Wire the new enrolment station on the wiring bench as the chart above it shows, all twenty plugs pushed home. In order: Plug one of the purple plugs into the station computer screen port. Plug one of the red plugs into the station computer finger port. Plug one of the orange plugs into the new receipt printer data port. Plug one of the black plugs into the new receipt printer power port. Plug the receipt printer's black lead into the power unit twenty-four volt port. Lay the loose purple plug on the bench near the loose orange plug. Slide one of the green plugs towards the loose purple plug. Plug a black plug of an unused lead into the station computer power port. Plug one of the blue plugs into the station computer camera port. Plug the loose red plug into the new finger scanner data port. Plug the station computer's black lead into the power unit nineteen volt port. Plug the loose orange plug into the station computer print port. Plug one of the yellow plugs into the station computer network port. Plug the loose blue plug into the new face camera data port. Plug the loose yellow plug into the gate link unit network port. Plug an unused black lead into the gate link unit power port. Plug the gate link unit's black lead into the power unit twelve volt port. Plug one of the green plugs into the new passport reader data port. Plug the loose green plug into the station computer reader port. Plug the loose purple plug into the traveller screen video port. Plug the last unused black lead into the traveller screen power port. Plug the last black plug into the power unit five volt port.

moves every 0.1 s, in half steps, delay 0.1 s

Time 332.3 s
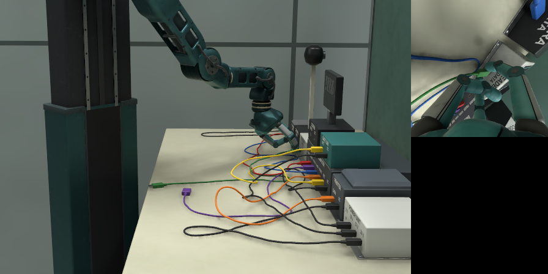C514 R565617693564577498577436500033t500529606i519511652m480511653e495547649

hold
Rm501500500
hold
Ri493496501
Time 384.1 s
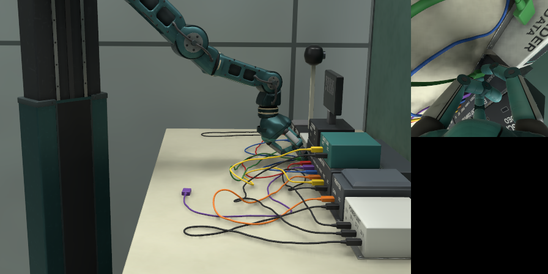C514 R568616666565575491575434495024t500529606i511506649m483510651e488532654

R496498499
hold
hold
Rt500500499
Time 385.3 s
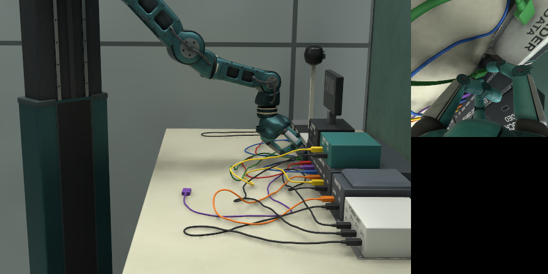C514 R568616666566575491575434495036t500530606i521512649m479512652e485535653

Ri498499502
hold
Ri500500501
hold
hold
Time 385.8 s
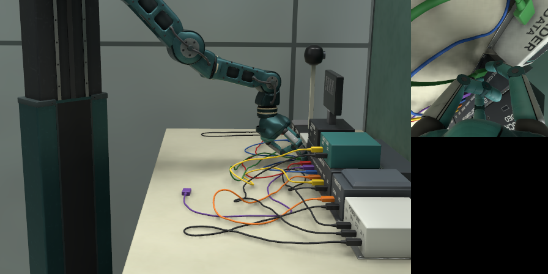C514 R568616666566575491575434495033t500530607i519511652m481511653e485535653

R493502495502494501500
R488502492505488503500
R484504492505486503500
R486504495506488502500
R489504498
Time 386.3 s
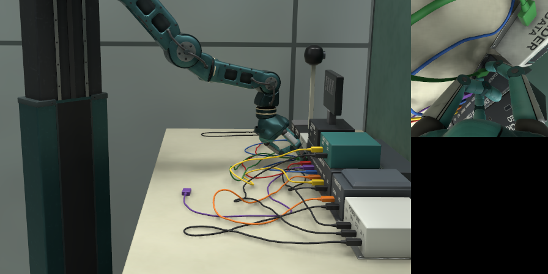C514 R566616665565576497576435499033t500530607i519511652m481511653e483538651

hold
R500500500500498500500
hold
hold
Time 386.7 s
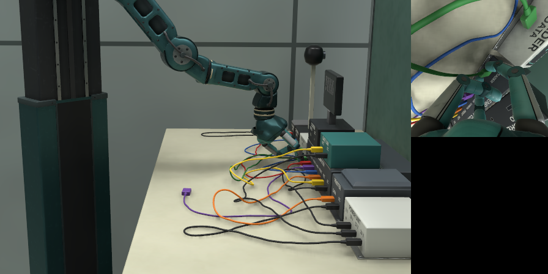C514 R565617665565576500576435500033t500530607i519511652m481511653e481539649

hold
hold
Ri489494498m511494498
Ri485491492m515491492
Ri485491492m515491492
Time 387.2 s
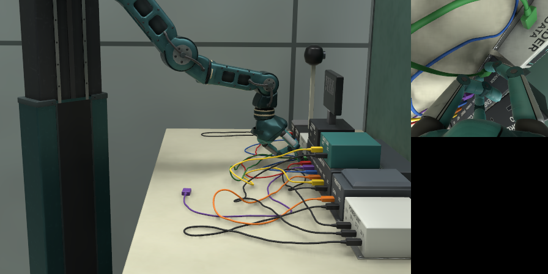C514 R565617665565576500576435500027t500530607i515509652m485509652e481539649

Ri485491491m515491491
Ri485491491m515491491
R497498501
hold
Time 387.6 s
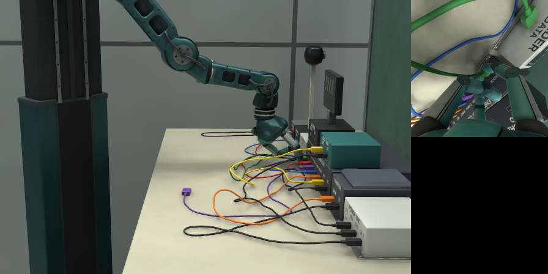C514 R565617665565576500576435500025t500530607i514508651m486508651e481539649

hold
hold
R507500500
R516500501
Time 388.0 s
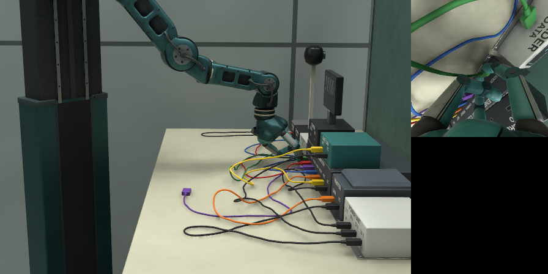C514 R565617665564576500576436500025t500530607i514508651m486508651e481539649

R523498501
R526496501
R529496500
R532496500
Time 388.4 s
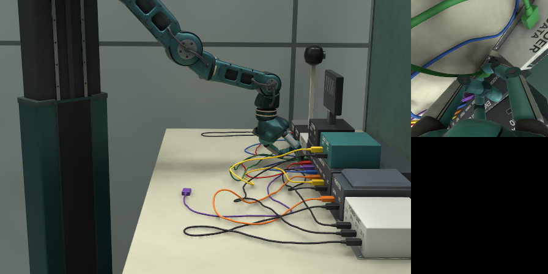C514 R566618665563577500577437501024t500530607i514508650m486508651e485536650

hold
R519496501
Rt500500499
R509494501
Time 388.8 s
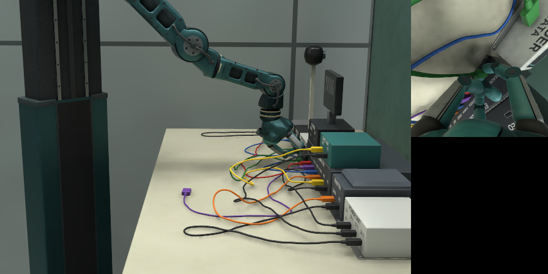C514 R569618665564577500577436501024t500530607i513508650m486508651e488533651

R502494501
R493496500
R493498500
hold
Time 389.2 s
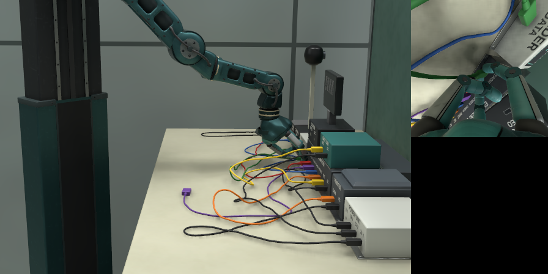C514 R568617665564576500576436500025t500530606i514508651m486508651e486535650

hold
hold
hold
Ri508505500m492505500
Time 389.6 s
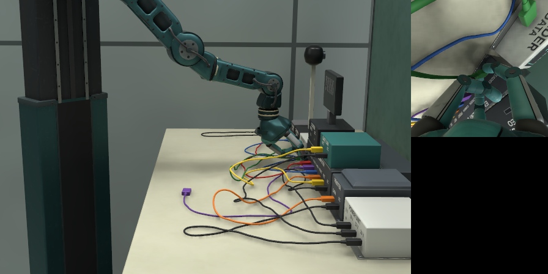C514 R568617665564576500576436500025t500530606i514508651m486508651e485536650

Ri507504499m493504499
Ri507504499m493504499
Rt500500501i505503500m495503500
Ri501500502m500500502
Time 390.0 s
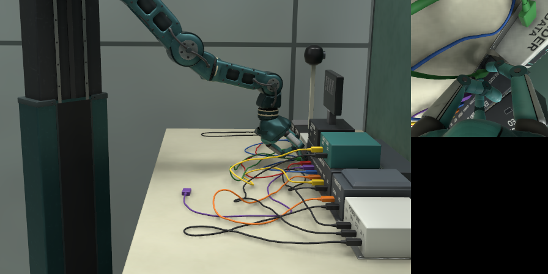C514 R568617665564576500576436500035t500530606i520512650m479512650e485536650

R500500500i498499502m502499502
hold
Ri498499501
hold
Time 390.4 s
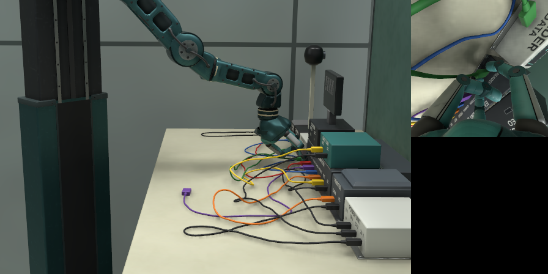C514 R568617665564576500576436500033t500530607i519511652m480511652e485536650

hold
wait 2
R498498499499500509500m501500500
R496496499500500514500
R488494499501500513500
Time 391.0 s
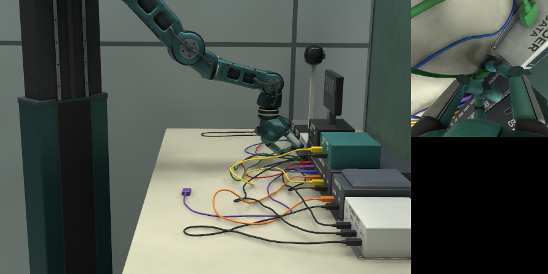C514 R567617665562579500579438501033t500530607i519511652m481511652e486535650

R476496500499500509500
R471498500499500504500
R471498500
R481500499
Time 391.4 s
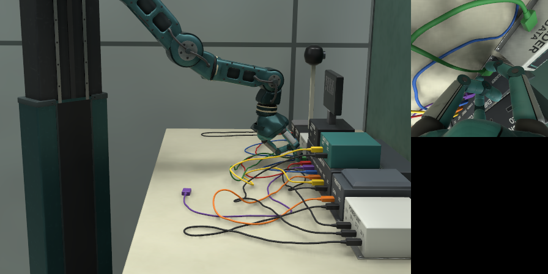C514 R562616665557582500582443501033t500530607i519511652m481511652e484536650

hold
hold
hold
hold
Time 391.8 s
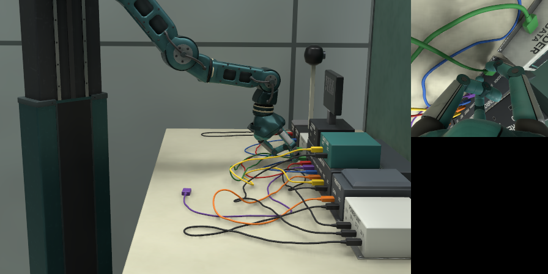C514 R561616665557582500582443501033t500530607i519511652m481511652e481539649

hold
Ri493496501m507496501
hold
Ri492496501m507496501
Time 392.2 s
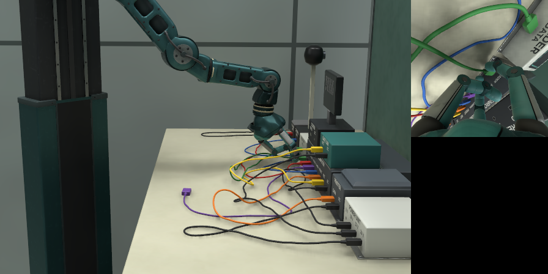C514 R561616665557582500582443501029t500530607i517510653m484510653e481539650

R500500500i494496499m506497499
hold
hold
Ri496498499m503498499
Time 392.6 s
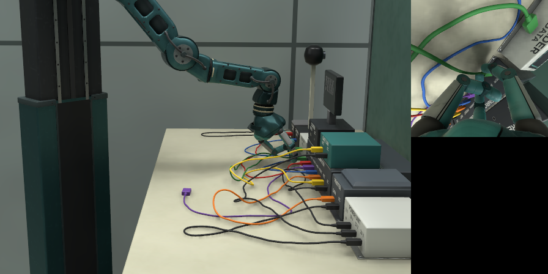C514 R561616665557582500582443501020t500530607i511506653m489506653e481539649

Ri495497498m505497499
Ri494497497m506497498
Ri493496496m507496498
Ri492495495m508496497
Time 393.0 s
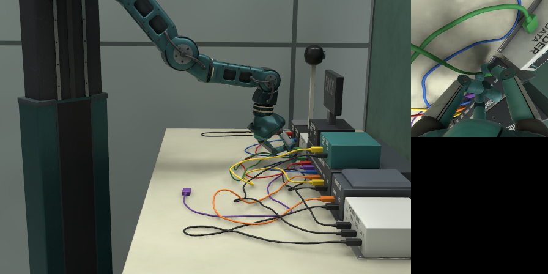C514 R561616665557582500582443501018t500530607i510506653m490506653e481539649

Rt500499498i491495494m508495496
hold
hold
hold
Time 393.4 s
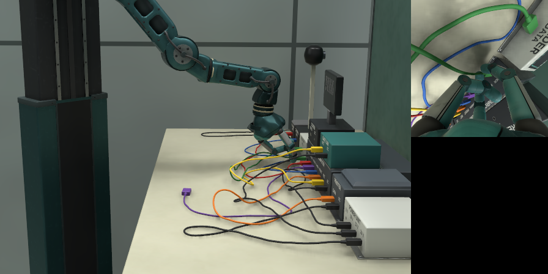C514 R561616665557582500582443501017t500529605i510506653m491505653e481539650

R501498498
hold
hold
hold
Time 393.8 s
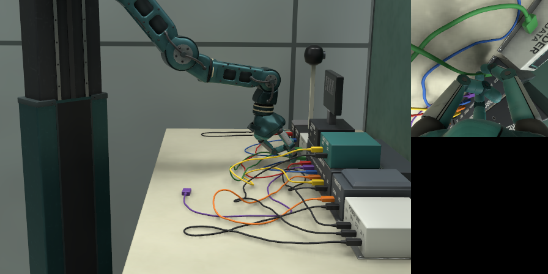C514 R561616665557582500582443501017t500529605i510506653m492505653e481539649

hold
R506500499
R511500498
R517500497
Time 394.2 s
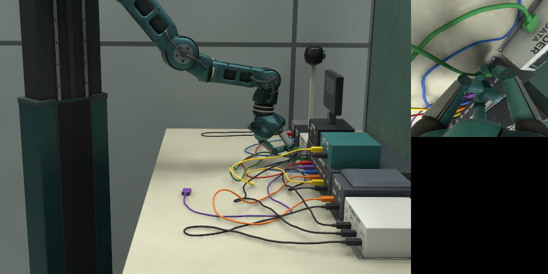C514 R561616665557582500582443501016t500529605i509505652m492505653e482539649

R521498497t500500498i499500500m499501499
R527496499t500500499
R531496497i499499501m498501499
R533494498t500500501i499499502m497501500
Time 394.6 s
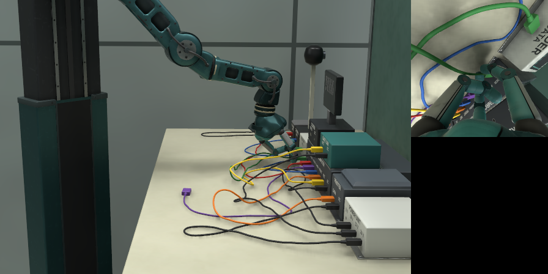C514 R561617665556583500583444501016t500529604i509505652m492505652e484536650

R533494498i499499502m497502501
R534492499t500500502m497502503
hold
hold
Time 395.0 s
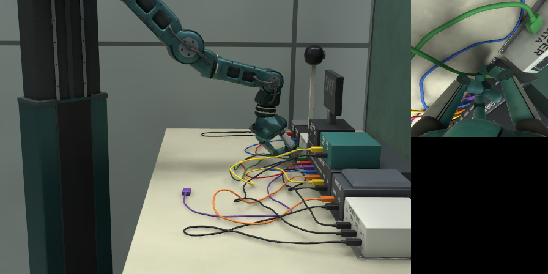C514 R562617665555583500583445501015t500529605i507504653m491505651e486535650

hold
Rt500500497i503502499m501499500
Ri505503499
R522492500t500500499i507504500m502499501
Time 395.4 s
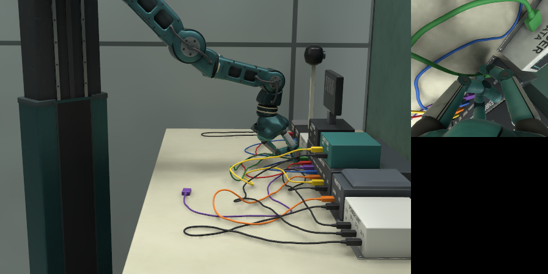C514 R563617665556583500583444501015t500529604i507504652m491505652e487534650

R510492500i508504501
R498494499i508504503m499501502
R496496499t500500501i506504504m496502502
Rt500500502i500500503m496502501
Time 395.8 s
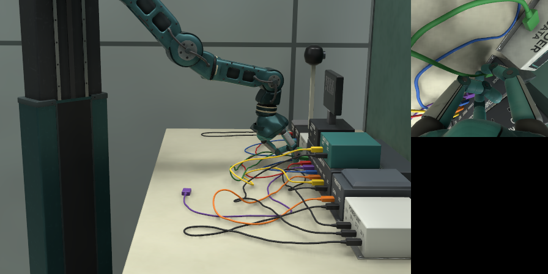C514 R563616665557582500582443501018t500529604i512507651m493504653e484536650

Ri494497500m498501499
Ri493496500m500500499
Rt500500498i492495499
Ri492495498
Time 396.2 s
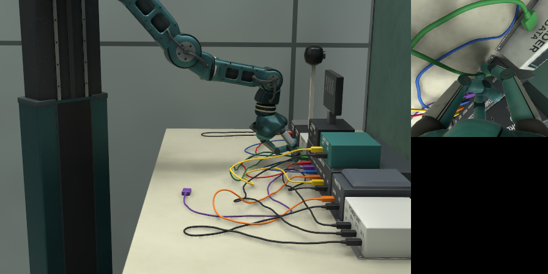C514 R563616665557582500582443501017t500529606i509505654m490506653e483537650

Ri493496496m502499499
Ri497499498m498501500
Ri507504500m493504499
Rt500500501i507504500
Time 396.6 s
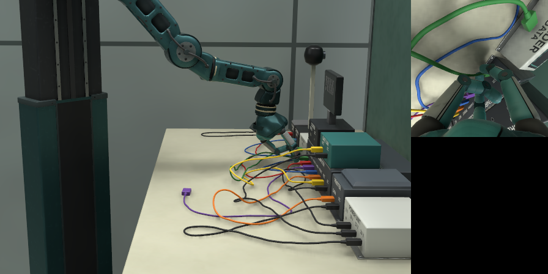C514 R563616665557582500582443501017t500529604i508505654m489506653e483537650

Ri507504500m493504499
Rt500500502i507504499m492504501
Ri508505500m495503501
Ri510506501m498501501
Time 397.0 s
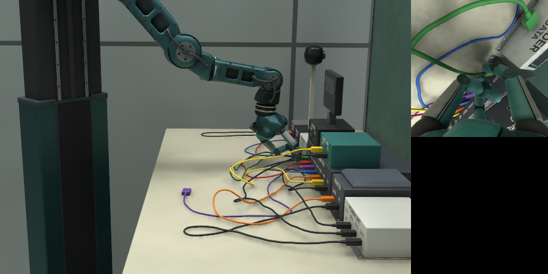C514 R563616665557582500582443501029t500529605i514508652m481511652e483537650

Ri512507503m500500501
Rt500500501i504503502
Ri501500500m499500500
Ri497498498
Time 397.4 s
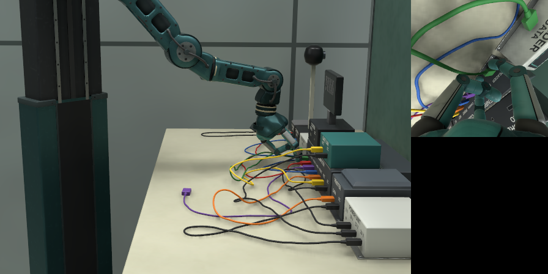C514 R563616665557582500582443501038t500529606i524514655m480512654e483537650

Ri498499498m499501499
hold
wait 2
R497486501
R493472500
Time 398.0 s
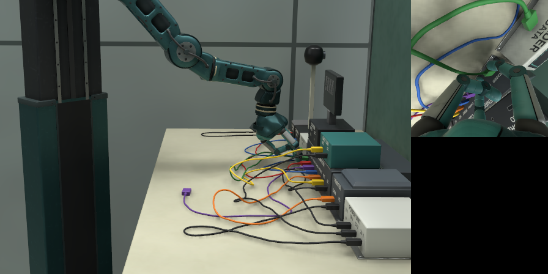C514 R563616665557582500582443501036t500529607i522513653m478512653e483537650

R481460499500498500500
R465454498500494500500
R442450497501488498500
R421452495499482497500
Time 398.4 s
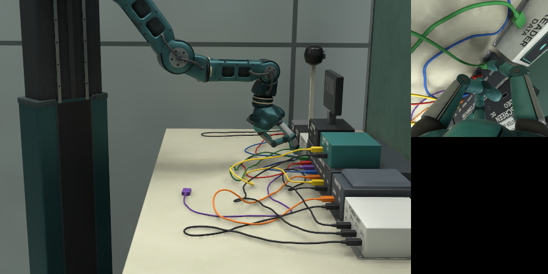C514 R559609665557582501582443502036t500529607i522513653m478512653e477542648

R399462489499474497500
R384472482499464497500
R379484468501452498500
R384490460501446498500
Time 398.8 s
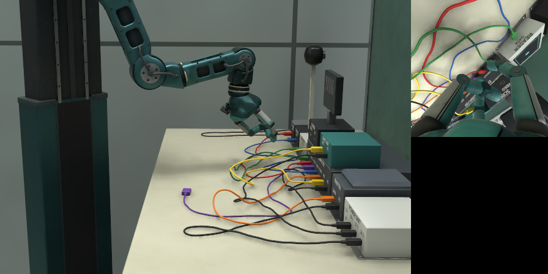C514 R540600663558581512579441516037t500529607i522513653m478512653e457552643

R396494453501446498500
R407496451499448497500
R418500449499450497500
R427502448501452498500
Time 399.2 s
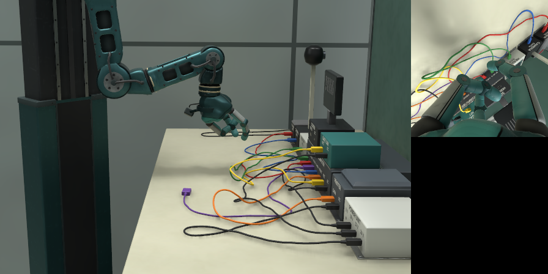C514 R518598655551580533567440543036t500529607i522513653m478512653e437556637

R433504445501456498500
R438506441500458500500
R443508437500460500500
R449510433500462500500
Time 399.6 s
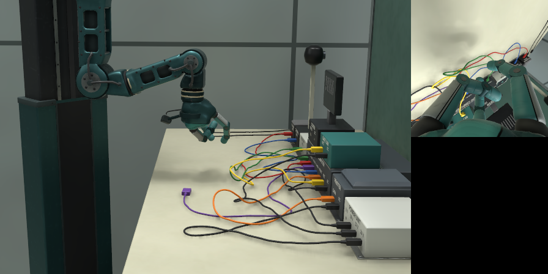C514 R504599644539579548549438561036t500529607i522513653m478512653e426556637

R453512427500464500500
R458514423500464500500
R465516413500462500500
R470520405500462500500
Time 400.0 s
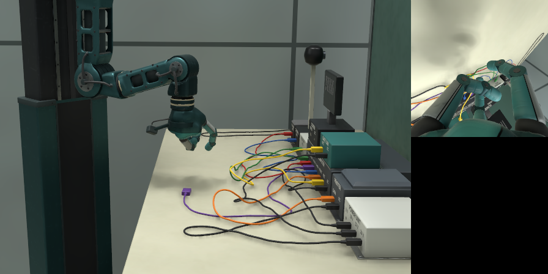C514 R493601630525578558531437571037t500529607i522513653m478512653e427556639

R480528402500464500500
R487536406500470500500
R490536418500476500500
R495532433500482500500
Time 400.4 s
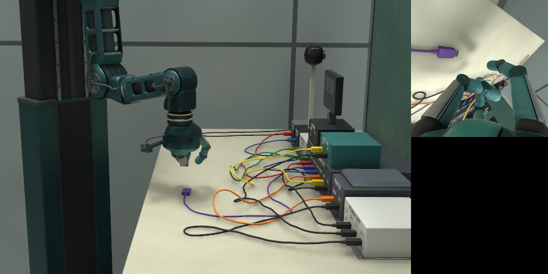C514 R488606611511577563512436576036t500529607i522513653m478512653e436556632

R498524450500488500500
R499518466499492502500
R501510481
hold
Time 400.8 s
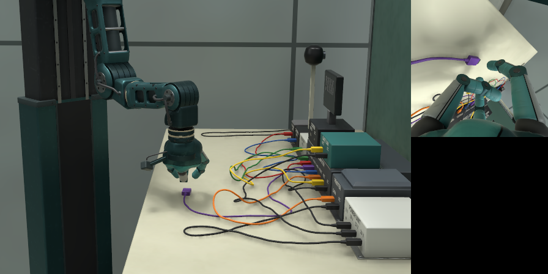C514 R487612599504576565505435576037t500529607i522513653m478512653e442555625

hold
hold
hold
hold
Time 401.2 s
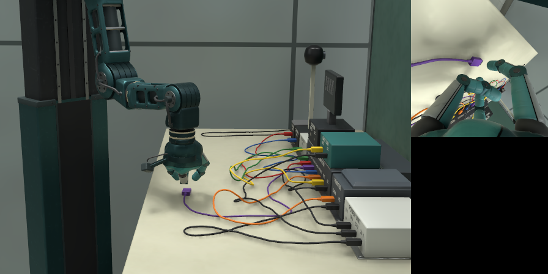C514 R487612599504576564505436576036t500529607i522513653m478512653e442554624

R499512497500504500500
R499526497500506500500
R499532497500506500500
R499532497
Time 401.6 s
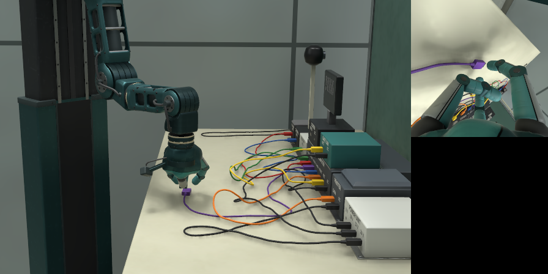C514 R487616598505576564507435576037t500529607i522513653m478512653e442554624

R498526499
R500520500
hold
R500504500
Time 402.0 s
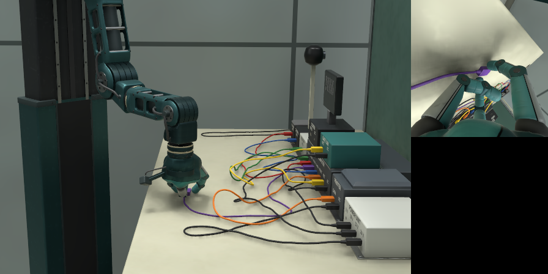C514 R487621598506576564508435576037t500529607i522513653m478512653e442554624

hold
hold
Ri492495500m508495500
Ri486492494m514492494
Ri485491493m515491492
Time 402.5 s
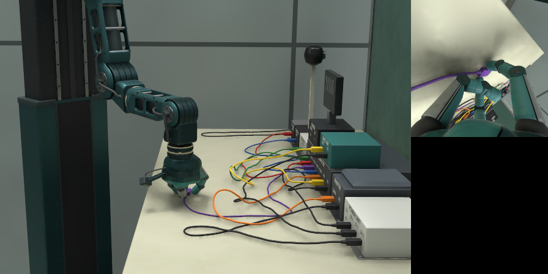C514 R487621598506576564507436576033t500529607i520511653m480512653e442554624

R500502500i485491492m513492493
Ri485491492
hold
Rm512493494
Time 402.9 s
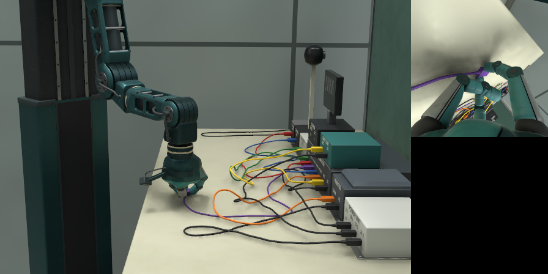C514 R487621598506576564508436576028t500529607i516509651m484509651e442554624

Ri486492492
hold
hold
R501484503
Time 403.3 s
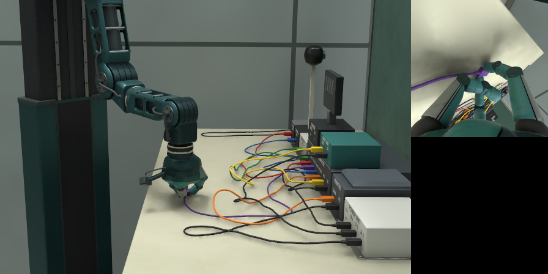C514 R487621598506576564508436576028t500529607i516509651m483510651e442554624

R500466510500502500500
R502462540500504500500
R503468574501508498500
R502474603501514498500
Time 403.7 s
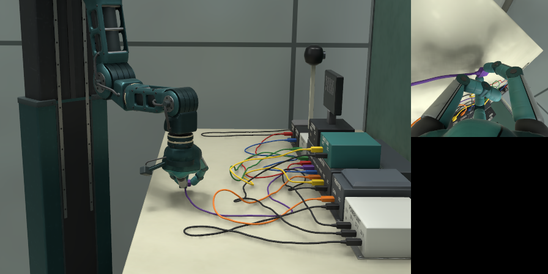C514 R487615603507577564509436576028t500529607i515509651m483510651e440555627

R505474617501522498500
R509474618503528499500
R516474612503532499500
R523478598503536499500
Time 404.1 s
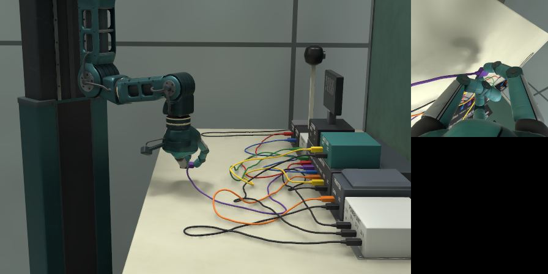C514 R489609626518577561521436574028t500529607i515509651m483510651e428556639

R529482585504536498500
R533482573504538498500
R537482566503538499500
R540482561503538499500
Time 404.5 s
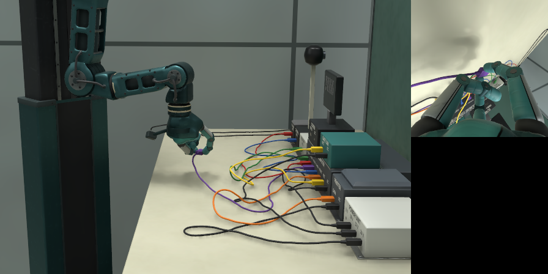C514 R495605643534576555539435566028t500529607i515509651m483510651e419555640

R544484556503538499500
R551482549501542498500
R559482545501544498500
R571482541503548499500
